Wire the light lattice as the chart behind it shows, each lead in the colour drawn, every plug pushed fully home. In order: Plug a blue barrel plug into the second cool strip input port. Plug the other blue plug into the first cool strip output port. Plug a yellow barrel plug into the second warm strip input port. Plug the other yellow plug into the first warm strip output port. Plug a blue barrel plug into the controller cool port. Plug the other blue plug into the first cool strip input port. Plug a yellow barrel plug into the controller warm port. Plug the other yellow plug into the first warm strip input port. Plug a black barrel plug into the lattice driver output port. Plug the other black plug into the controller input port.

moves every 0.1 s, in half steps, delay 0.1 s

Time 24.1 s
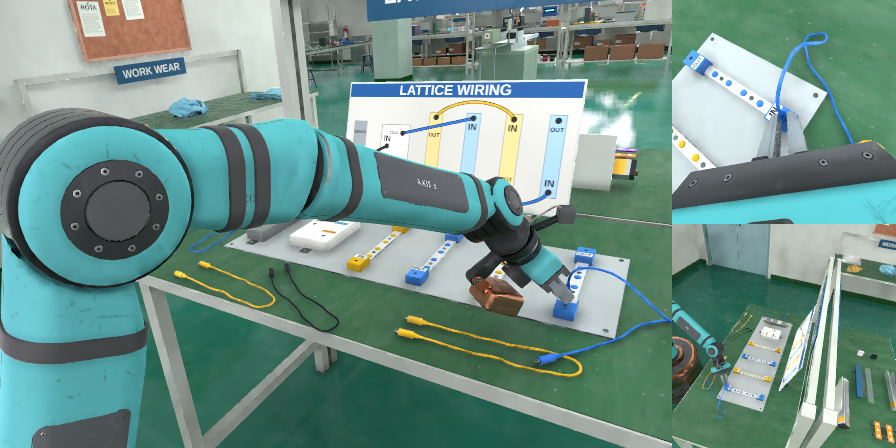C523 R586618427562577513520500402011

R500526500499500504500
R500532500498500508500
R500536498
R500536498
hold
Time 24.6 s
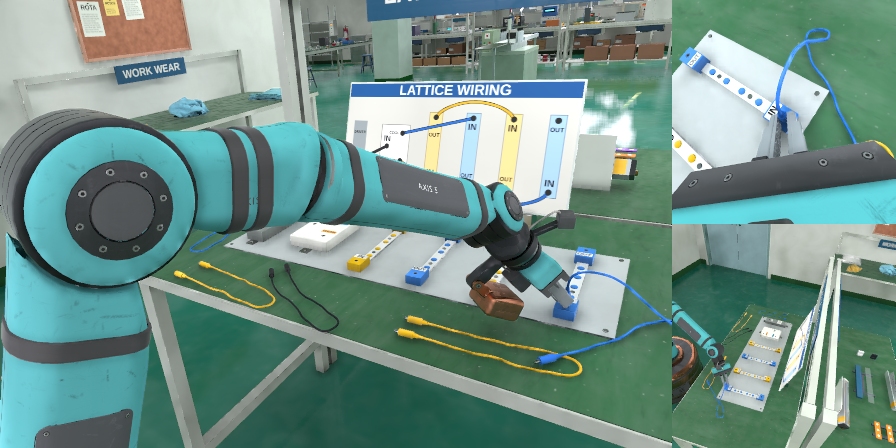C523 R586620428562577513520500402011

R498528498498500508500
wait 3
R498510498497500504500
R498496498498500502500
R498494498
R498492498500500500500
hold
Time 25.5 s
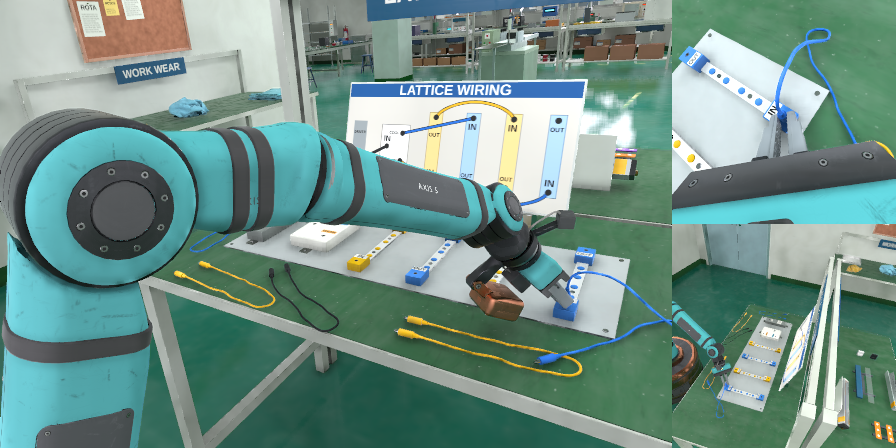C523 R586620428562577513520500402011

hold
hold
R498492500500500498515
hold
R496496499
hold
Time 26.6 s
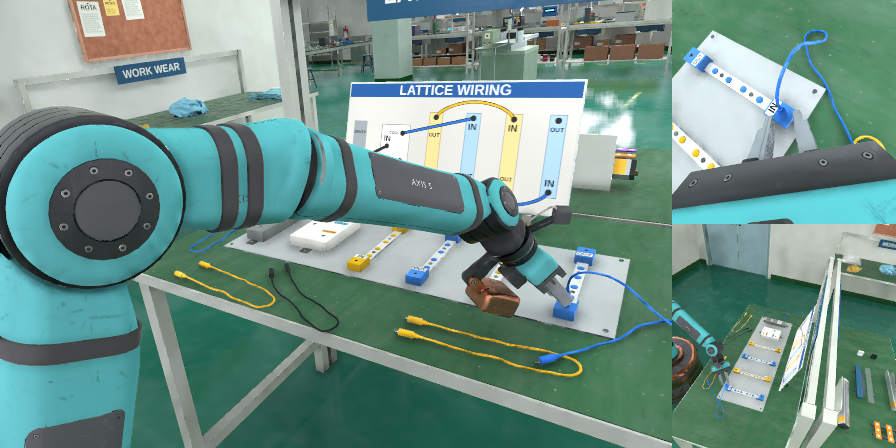C523 R583617427562578512520500402026

R465466481494518540500
R473472479494520546500
R480478473495522548500
R484484468496522548500
R487490463498522548500
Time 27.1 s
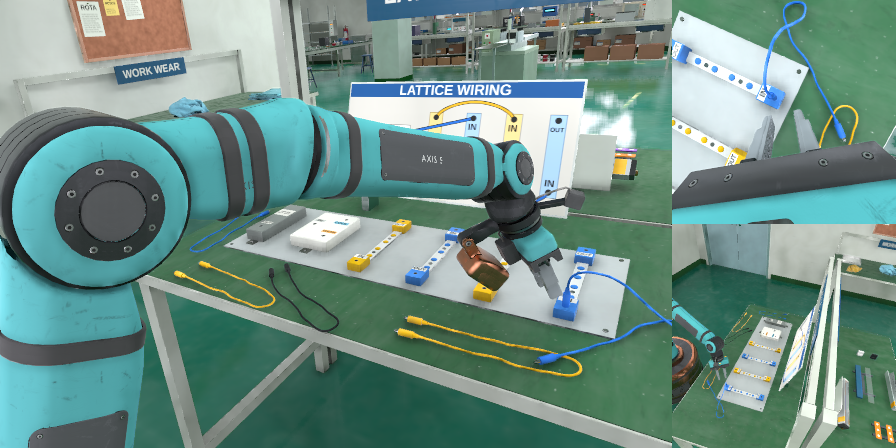C523 R577611423539592503507500400029

R488494459499522548503
R489494460501522548500
R488496460502522548500
R487496463504522546500
R487496463505522546503
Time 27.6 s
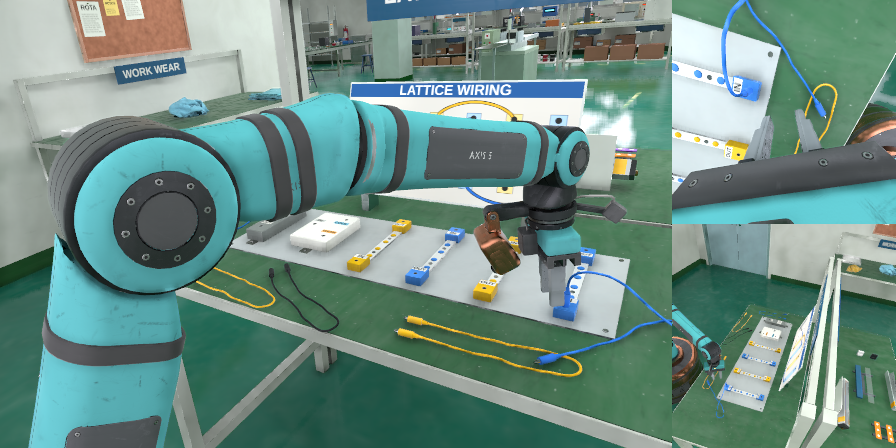C523 R575610415507600500491500400032

R488498463507522546500
R489498461508520547500
R488500463510520547500
R487502466511520547500
R489504468512522544500
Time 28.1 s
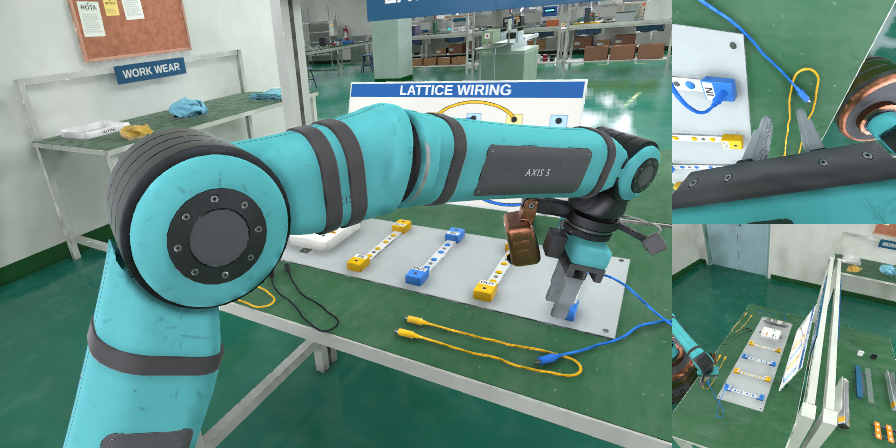C523 R573611408475597506477500403035

R490506470513522544503
R490508472515522544500
R489510474516520543500
R489514476518520543500
R492516480519520542500
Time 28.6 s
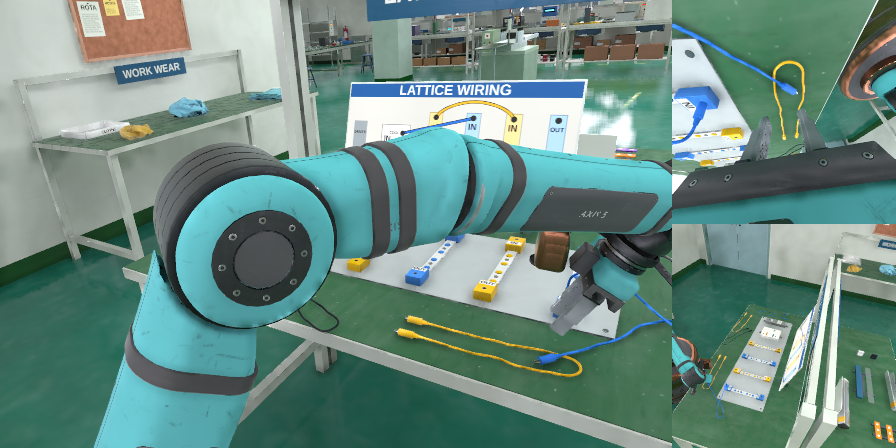C523 R571613402449583521462500407038

R493516483519520540500
R493516485518518534503
R496520487512514525500
R495520487509510518500
hold
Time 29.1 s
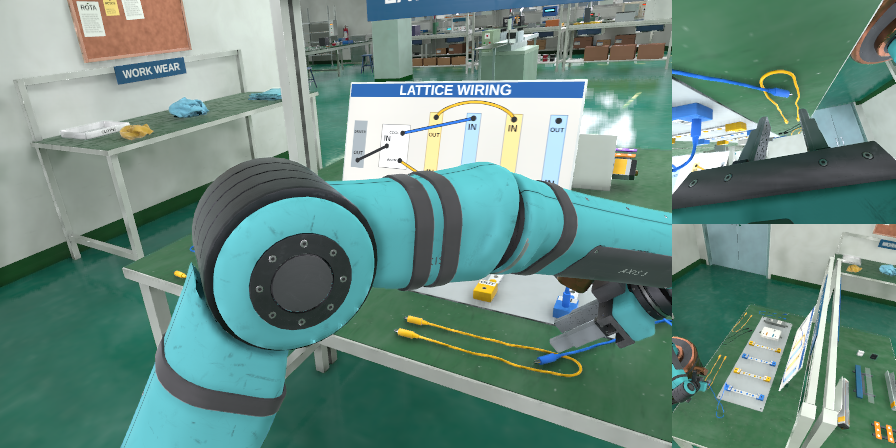C523 R570617399434566537451500413041

R497506495
hold
hold
R500492500498506497500
R501486502496514493500
R502476503493526488500
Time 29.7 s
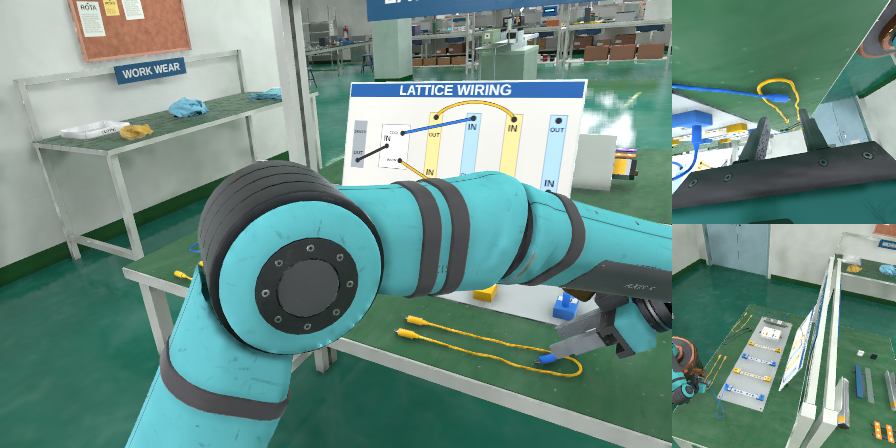C523 R571618398434564540448500415041

R502468503488534484500
R504464502485540481500
R505462504483542480500
R505464503483542480500
R506464503482542481500
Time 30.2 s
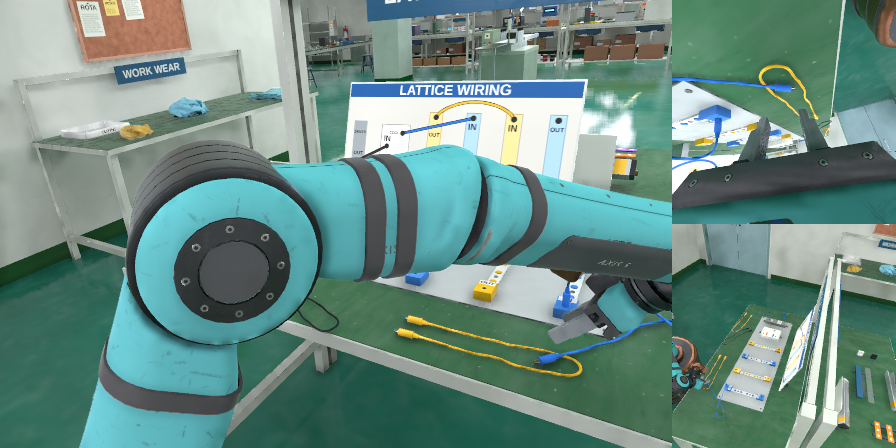C523 R572612399452574548429499430041

R506462500480542484500
R506460499479542485500
R506460499478542486500
R504462500478542486500
R503460499477544487500
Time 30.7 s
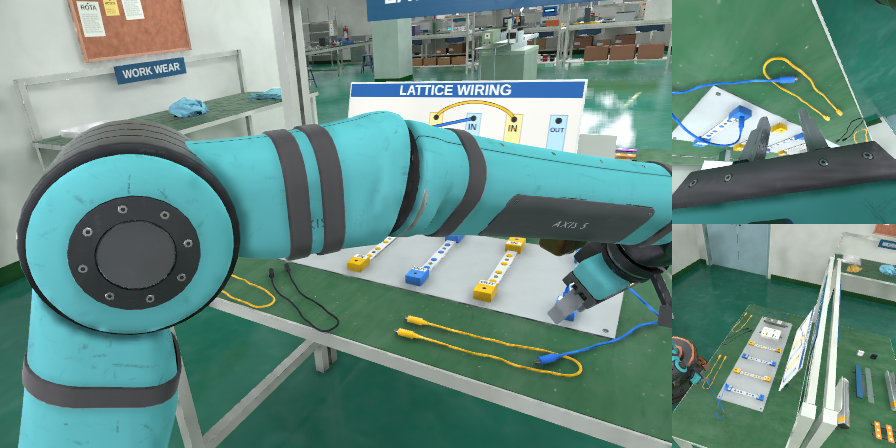C523 R573605399475585546411499454041

R504460497477544489500
R502460496475544492500
R501460496477542494500
R501460498476542496500
R501460496476542495500
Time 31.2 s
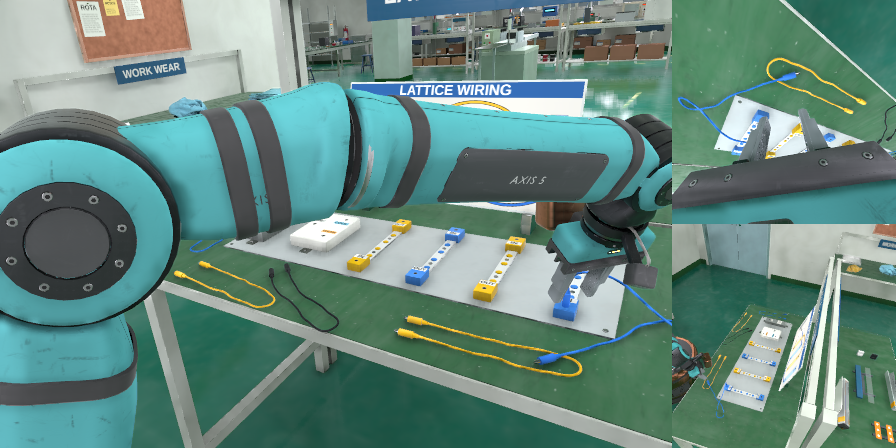C523 R574598399493593536402499483041

R500460498474542496500
R498462498474542500500
R494468500474542501500
R492478502474542503500
R492496503474542505500
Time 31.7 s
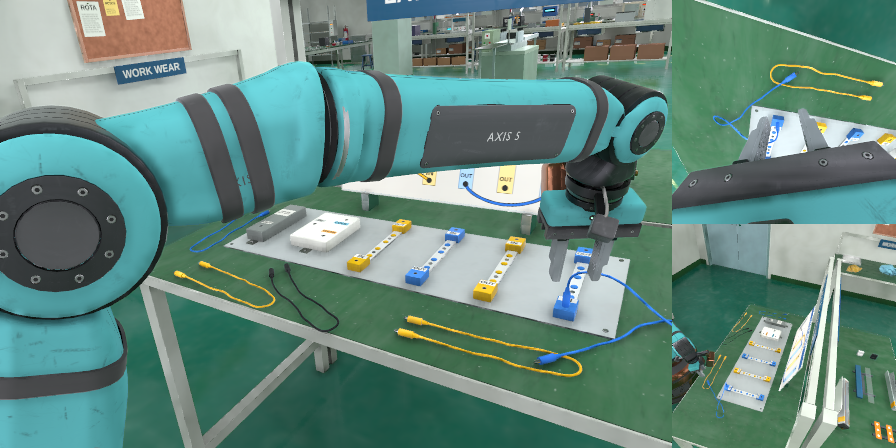C523 R574591399502598520401499513041

R492514501475542506500
R494528499477542507500
R493536498477542508500
R492536496478542510500
R492536497477542512500
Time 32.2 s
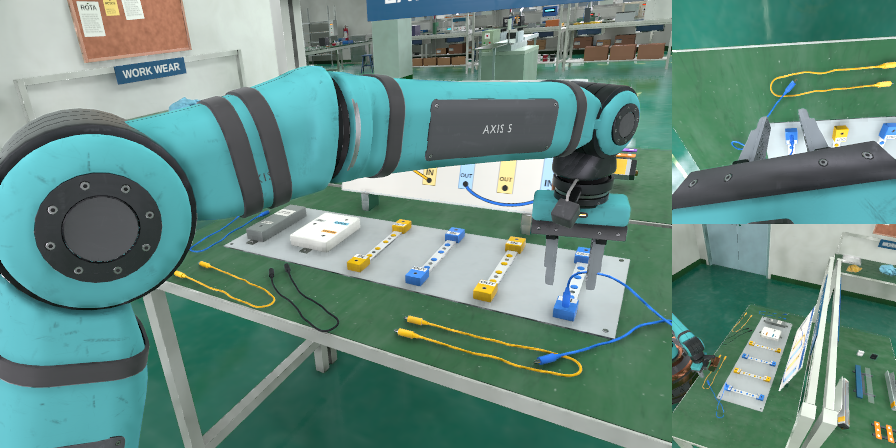C523 R573595399500600502409499542041

R491536495478542513500
R491534496478542515500
R489534498479542516500
R490534500480542517500
R490534501481542518500
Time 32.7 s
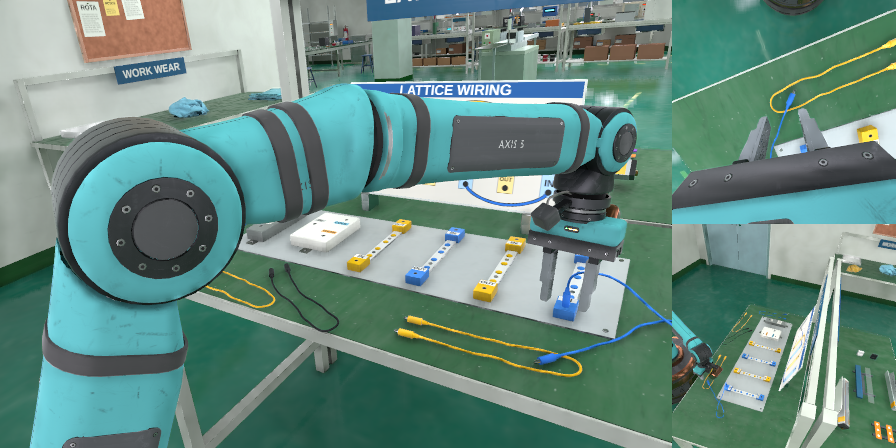C523 R572603399489599488426499567041

R492536500484542518500
R490536499485542519500
R490536500486542520500
R489534502486542522500
R489532502488540523500
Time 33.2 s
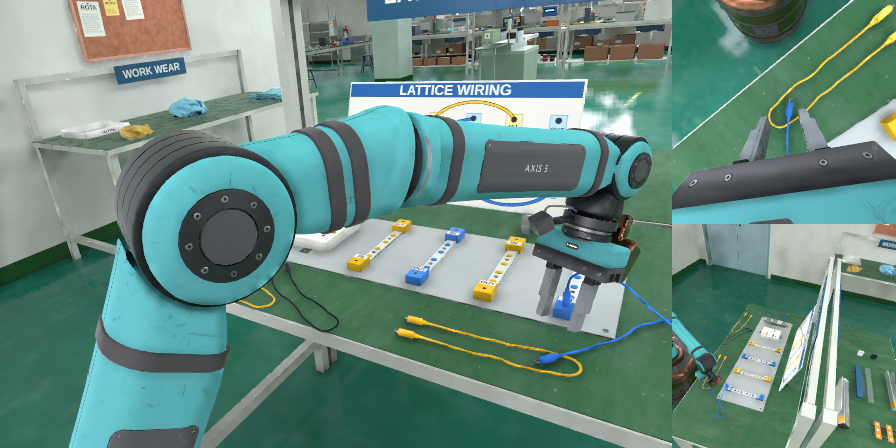C523 R570611399471594483449500586041

R490530501490538522500
R490526502491532518500
R493526501494526515500
R493524502497518509500
R496520501498510506500
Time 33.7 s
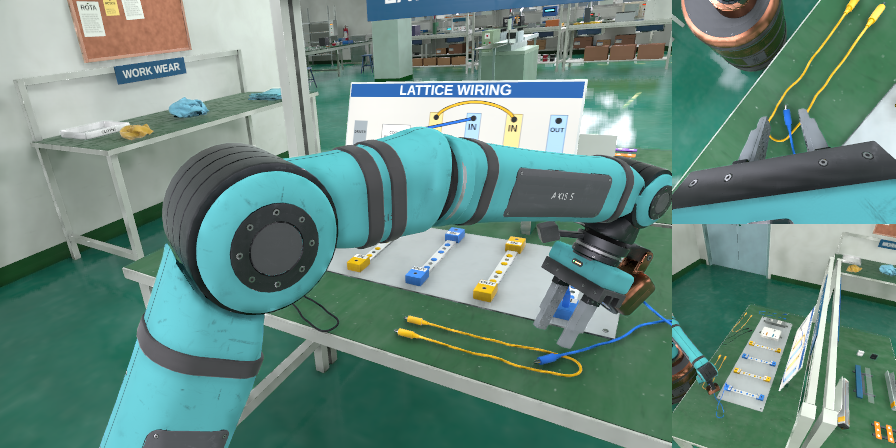C523 R569617400455588486471500596041

hold
hold
hold
hold
R496504499501500504479
R496512499500500508500
